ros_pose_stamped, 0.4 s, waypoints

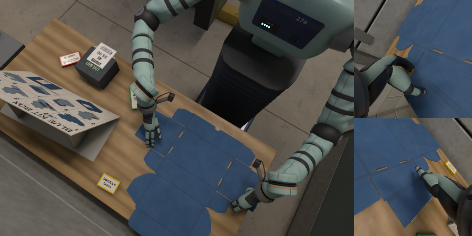R 516 -204 877, -30 7 -95, 91 33 -26, 24, tips 47 87 63, 22 119 83, 3 128 87. L 573 193 877, -13 4 -99, -96 25 14, 59, tips 13 -5 105, 17 -77 105, 3 -75 105. Base. Camera 699 -34 1732, -27 -13 -95, -54 84 4
right_pose: {position: {x: 0.5163, y: -0.2041, z: 0.8770}, orientation: {x: -0.577, y: -0.802, z: 0.062, w: 0.144}}
right_gripper: {position: 0.0238}
right_thumb: {thumb_x: 0.0468, thumb_y: 0.0872, thumb_z: 0.0627}
right_index: {index_x: 0.0224, index_y: 0.1193, index_z: 0.0832}
right_middle: {middle_x: 0.0034, middle_y: 0.1278, middle_z: 0.0870}
left_pose: {position: {x: 0.5732, y: 0.1935, z: 0.8768}, orientation: {x: 0.608, y: -0.791, z: -0.056, w: 0.042}}
left_gripper: {position: 0.0589}
left_thumb: {thumb_x: 0.0127, thumb_y: -0.0045, thumb_z: 0.1048}
left_index: {index_x: 0.0174, index_y: -0.0767, index_z: 0.1052}
left_middle: {middle_x: 0.0033, middle_y: -0.0753, middle_z: 0.1050}
base: {forward: 0.0000, left: 0.0000, turn_left: 0.000}

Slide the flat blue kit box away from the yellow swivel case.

right_pose: {position: {x: 0.4621, y: -0.2035, z: 0.8767}, orientation: {x: -0.576, y: -0.802, z: 0.065, w: 0.148}}
right_gripper: {position: 0.0229}
right_thumb: {thumb_x: 0.0469, thumb_y: 0.0874, thumb_z: 0.0627}
right_index: {index_x: 0.0225, index_y: 0.1209, index_z: 0.0807}
right_middle: {middle_x: 0.0046, middle_y: 0.1279, middle_z: 0.0862}
left_pose: {position: {x: 0.5176, y: 0.1937, z: 0.8737}, orientation: {x: 0.607, y: -0.791, z: -0.061, w: 0.047}}
left_gripper: {position: 0.0572}
left_thumb: {thumb_x: 0.0128, thumb_y: -0.0044, thumb_z: 0.1048}
left_index: {index_x: 0.0187, index_y: -0.0726, index_z: 0.1056}
left_middle: {middle_x: 0.0035, middle_y: -0.0748, middle_z: 0.1053}
base: {forward: 0.0002, left: 0.0001, turn_left: 0.000}
